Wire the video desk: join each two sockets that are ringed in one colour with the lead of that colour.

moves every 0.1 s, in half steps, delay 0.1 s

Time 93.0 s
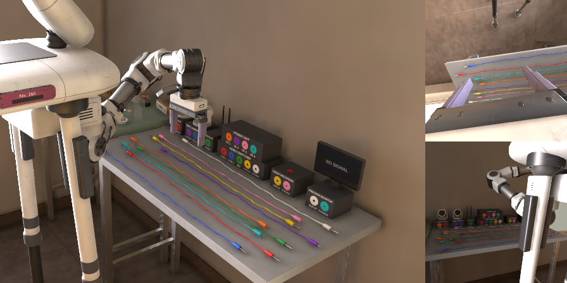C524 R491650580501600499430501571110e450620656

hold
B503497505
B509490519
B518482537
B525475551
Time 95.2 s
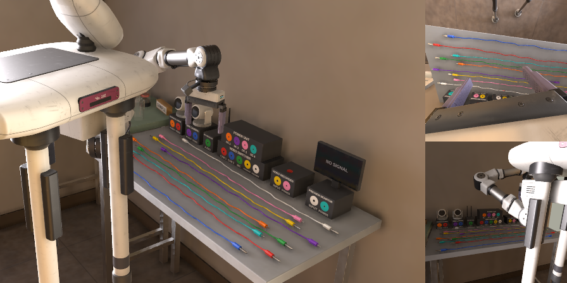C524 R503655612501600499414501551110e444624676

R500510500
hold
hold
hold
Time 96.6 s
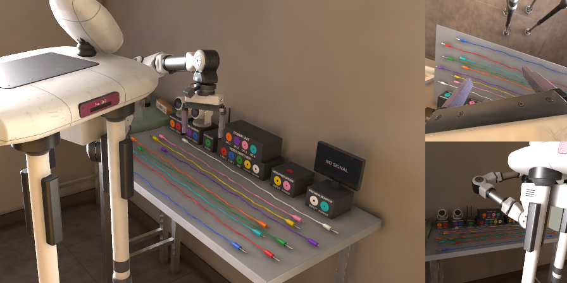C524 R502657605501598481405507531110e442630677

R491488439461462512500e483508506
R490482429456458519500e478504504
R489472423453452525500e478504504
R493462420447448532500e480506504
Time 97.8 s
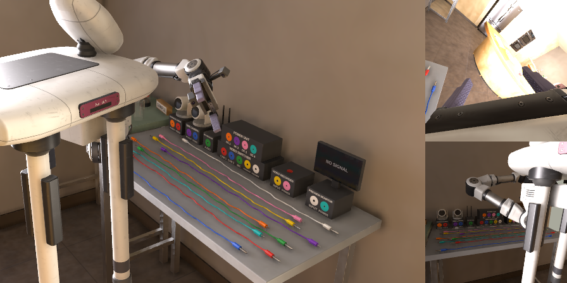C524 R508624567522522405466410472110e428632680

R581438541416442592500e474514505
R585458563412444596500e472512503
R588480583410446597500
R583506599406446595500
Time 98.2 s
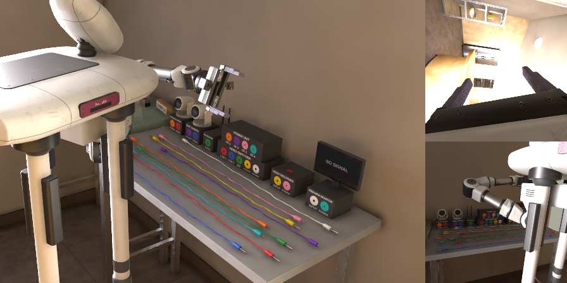C524 R525612578557491419535413534110e421634680

R575534610404444593500
R562562620403442589500e468506498
R544588622403440585500e467502496
R521606620404436581500e469502495
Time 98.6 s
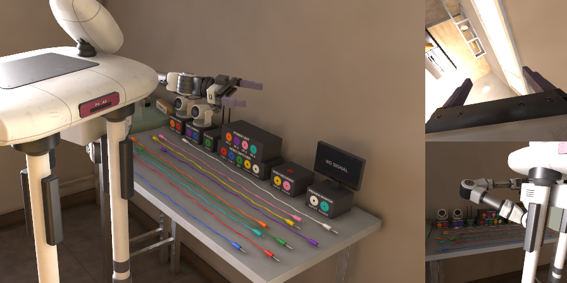C524 R540622602590497456543493590110e415636680

R497624615408432577500e469502495
R471636606413430572500
R448638596423426567500
R430634592438426561500e473498491
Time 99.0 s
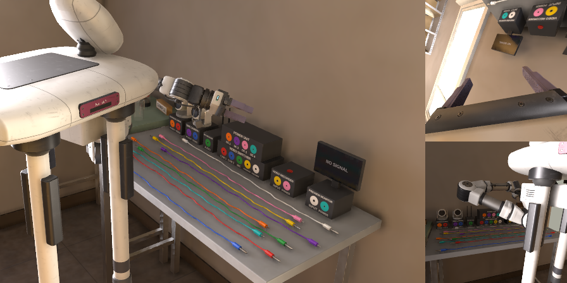C524 R538649626594534495482563575110e408638680

R417622588456430555500e473502493
R411606588473436551500e477506496
R407590589489442547500e481506496
R405574585501450544500e481504496
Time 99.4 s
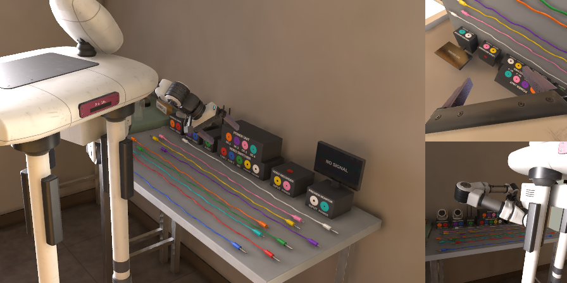C524 R520674645568570522428561532110e402639678

R404562579505456542500e482508498
R405550571506462540500e484508498
R406540561508466537500e484508498
R411530550508470533500e485506496
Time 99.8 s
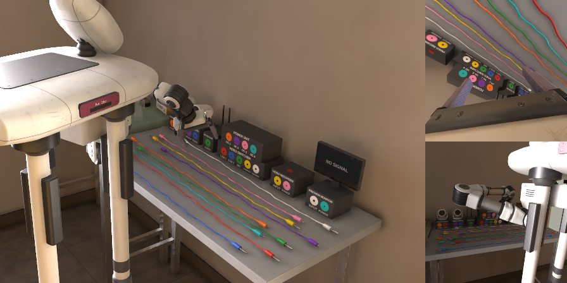C524 R499687661535585540407536506110e397642678

R418522541508474531500e488506497
R425516534507478529500e490504497
R434512525505480526500e492506499
R444508520504484522500e494506499
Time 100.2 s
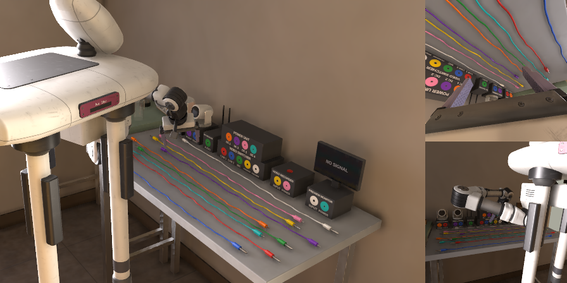C524 R481692670507588548402514489110e394644677

R454504517504488518500e494502497
R463502512504490514500e496500496
R473502507501492512500e498500500
R482500504501496508500
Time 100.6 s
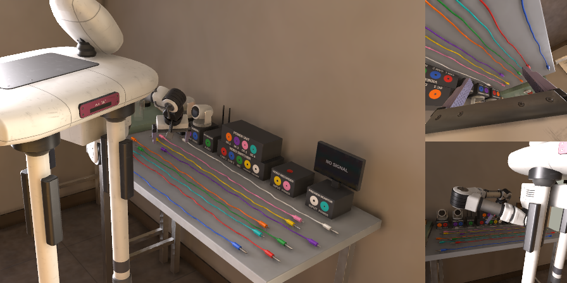C524 R472693673492586550402502480110e392645676

hold
hold
R500502502500498500460
R496504517500496500460e489486491
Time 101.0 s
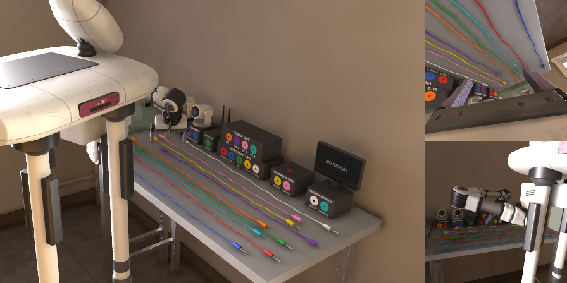C524 R470693673489586550402500478110e392645676

R490508535498494500460e476476481
R482510554498490498460e465486478
R480514571496488496460e463488476
R475518585496486496460e467486475
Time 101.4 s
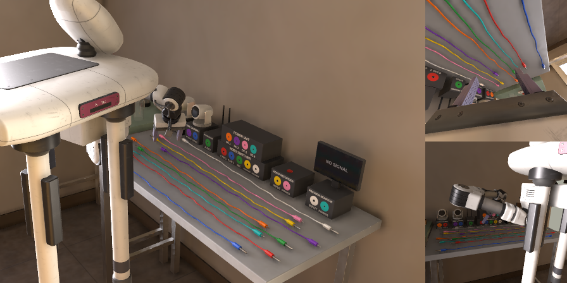C524 R467695682487587548404500472073e387642673

R472518596496484498460e476498485
R471520598496484498473e479512492
R471520598496484496500
R471520598498484496500
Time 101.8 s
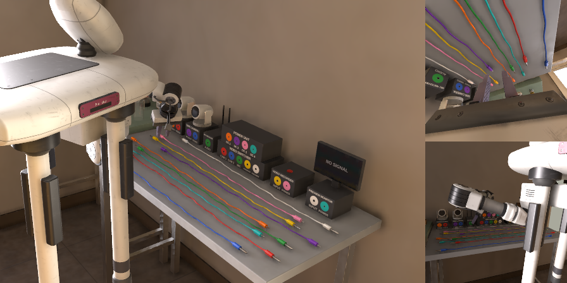C524 R461700703482589543408500461026e382641670

R473520598498484498500
R473520598496482498500e509518511
R473520598496482496500e513516513
R473522598498484496500
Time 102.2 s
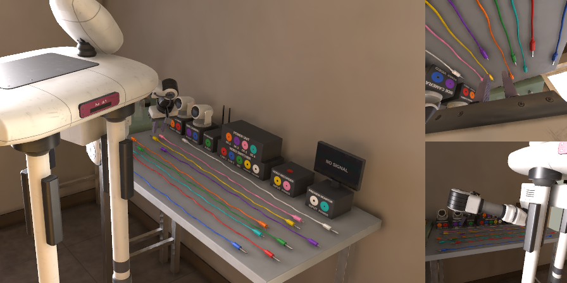C524 R455704724479590537414500450026e381646671

R474528595498484498500
R479536585496484498500
R482540572496486498500
R486540554498488498500
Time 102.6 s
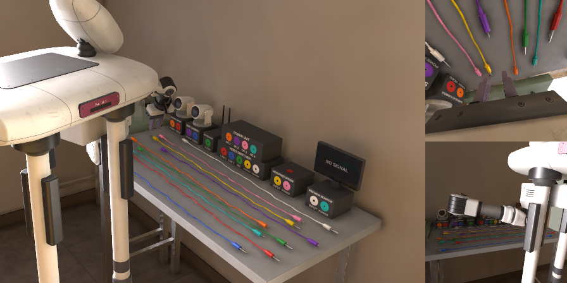C524 R449711743476592531420500439026e386652675

R490536539500492498500
R497528527500494498500
R498520516
R499510506500498500500
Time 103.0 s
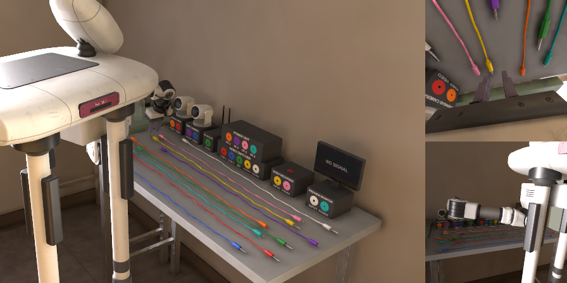C524 R447718751475593529424500435026e390658678

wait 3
R500500500
hold
hold
R506506501500502500500
R513514505500504500500
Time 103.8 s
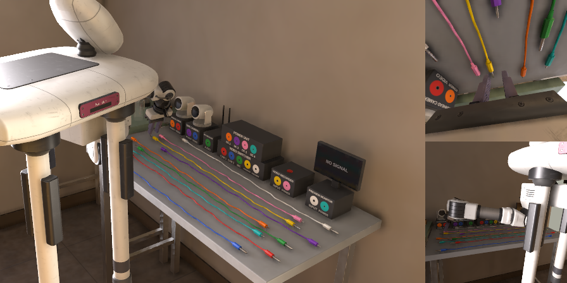C524 R447718752475593529425500434026e390659678

R515528506500506500500
R515536506
R508530503500504500500
R502518500500502500500
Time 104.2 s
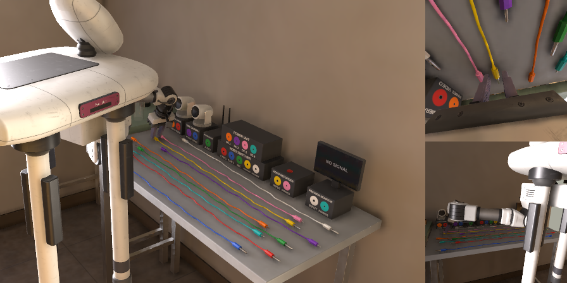C524 R450725753476593529422500437026e392662680

hold
R500502500
R500500500500500500474
hold
R500502500
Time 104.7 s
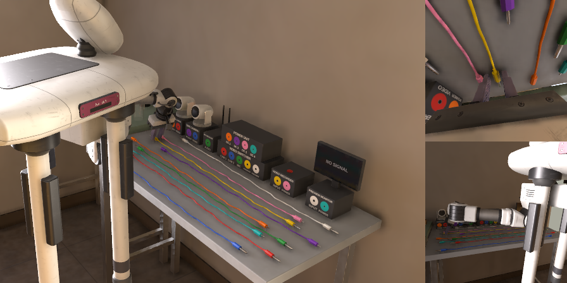C524 R450726753476593529422500437026e392663680

hold
hold
hold
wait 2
R502482500500506500500
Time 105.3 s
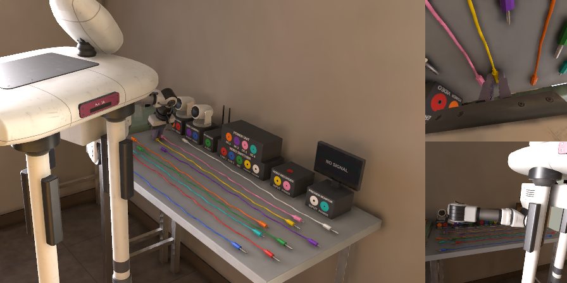C524 R450726753476593529422500437012e392663680

R506460497500514500500
R518444482500524500500
R534440462500534500500e483462488
R553456438498538500500e483468488
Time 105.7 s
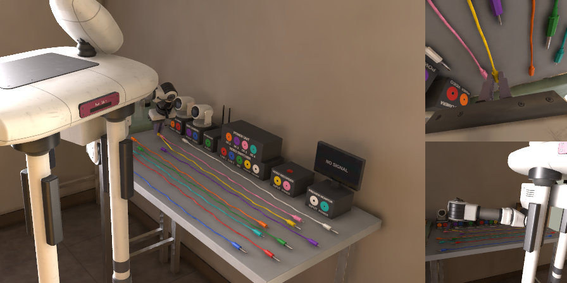C524 R453717750480592533414500449012e391660679

R568474422498538500500e493482495
R577488415498538500500e502490500
R579492413500538500500e508494503
R577494413500538500500e513494505
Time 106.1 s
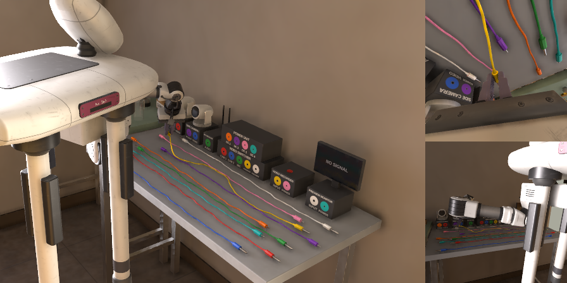C524 R468712734490593537403499475012e389655677

R577496413498536500500e519496508
R577496413498536498500e523496510
R577494411498536498500e534496512
R577494411500536500500e536496514
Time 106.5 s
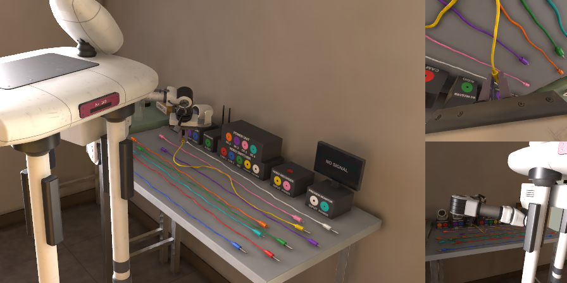C524 R484711714501593538400500503012e393654679

R577496411500536500500e546494515
R577496413498536500500
R577494413498538500500
R577494411500538500500e562500515
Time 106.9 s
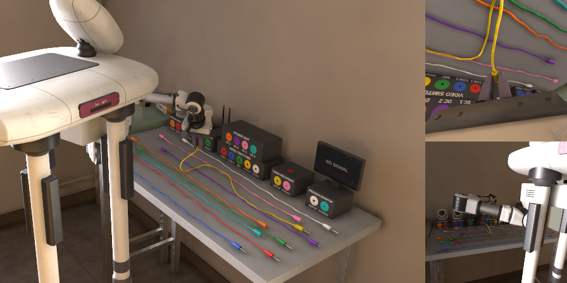C524 R501709695511593536405499530012e403653682

R577494411500536500500e568494513
R579496413500538500500e576494510
R580504419498538498500e575502508
R576522441498540498500
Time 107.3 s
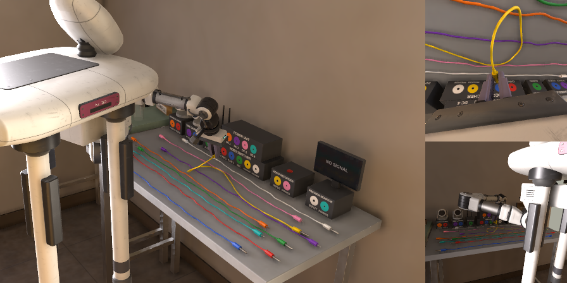C524 R518708676520593532417499556012e418652685

R571540470500538500500
R559546502500530500500
R545540521500520498500
R531524525500510498500
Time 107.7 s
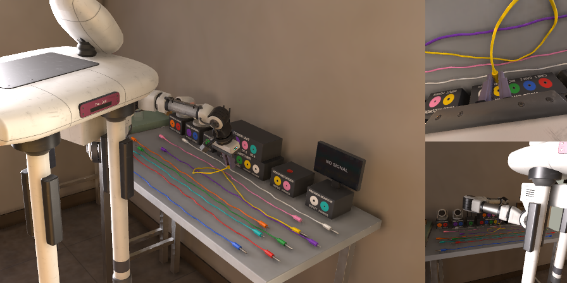C524 R532717671527593525433499574012e430657686

R520510520e514500498
R511502511e508496499
R507498505
hold
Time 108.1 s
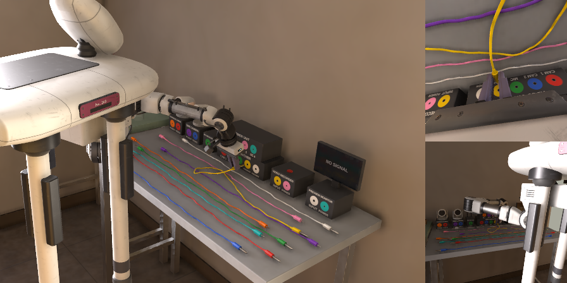C524 R536719675528593525435499576012e433659686

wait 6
R502500500
R506500501
R510500503
R512500503
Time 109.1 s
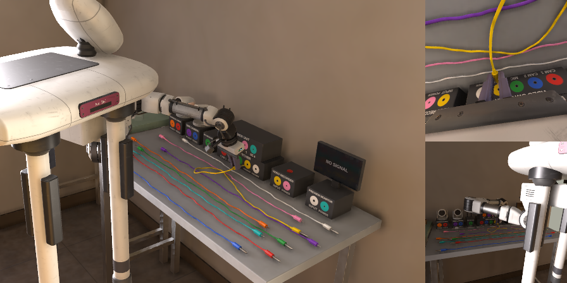C524 R537719675528593525435499576012e433660686

R510500503
R511500505
R509500507
R509500507
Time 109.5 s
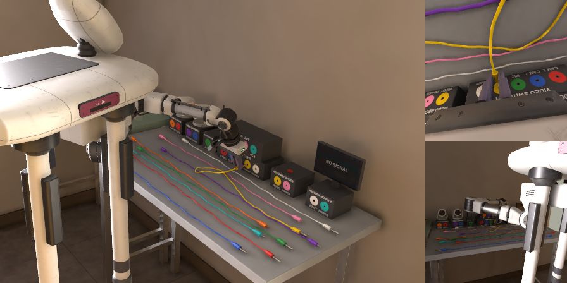C524 R540719676528593525435499576012e435660686

R509500507
R509500509
R509500509
R509500507
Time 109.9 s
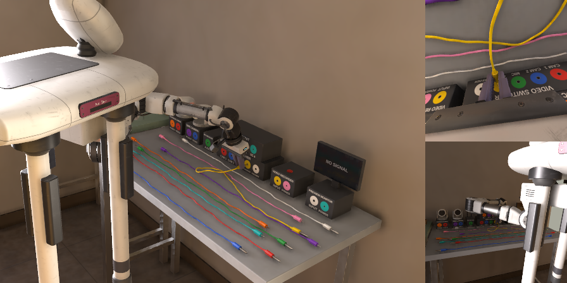C524 R541719677528593525435500576012e437660686

R509500507
R511500509
R511500511
R511500511
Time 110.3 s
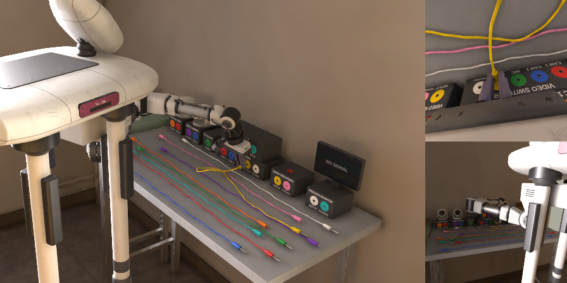C524 R543719679528593524435499576012e438661686

R513500511
R516500514502500498500
R518500516e506498499
R518500514e506496499
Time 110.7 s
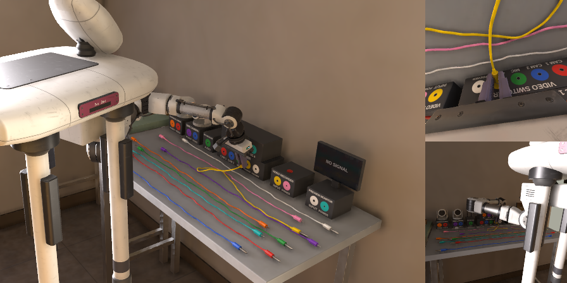C524 R544719680527593524435499576012e440661686

R515500512e506498499
R518500514e506502499
R515500512e504502500
R511500511
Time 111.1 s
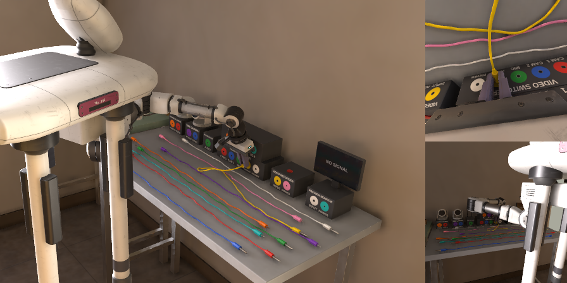C524 R545719681527594523435499576012e441661686

R509500507
R504500504
R502500500
hold
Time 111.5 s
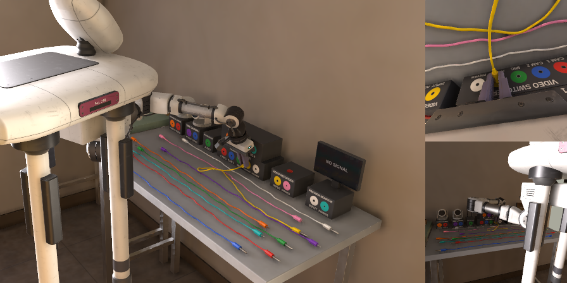C524 R545719681527593524435499576012e441661686

hold
R500500500500500498514
hold
hold
